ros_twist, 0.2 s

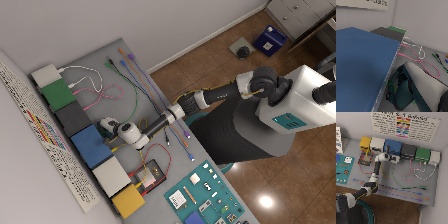R 476 -659 29, 38 -16 -91, -38 -92 0, 2, tips 18 35 106, 18 58 109, 7 45 63, -11 43 56, -22 41 51. Base. Camera 591 -435 1118, -35 0 -94, -51 84 18

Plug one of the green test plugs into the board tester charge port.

twist: {linear: {x: -0.066, y: 0.020, z: -0.017}, angular: {x: 0.00, y: 0.00, z: 0.00}}
gripper: {position: 0.000}
thumb: {thumb_x: 0.000, thumb_y: 0.000, thumb_z: 0.000}
index: {index_x: 0.000, index_y: 0.000, index_z: 0.000}
middle: {middle_x: 0.000, middle_y: 0.000, middle_z: 0.000}
ring: {ring_x: 0.000, ring_y: 0.000, ring_z: 0.000}
little: {little_x: 0.000, little_y: 0.000, little_z: 0.000}
cmd_vel: {linear: {x: 0.001, y: 0.000}, angular: {z: 0.01}}
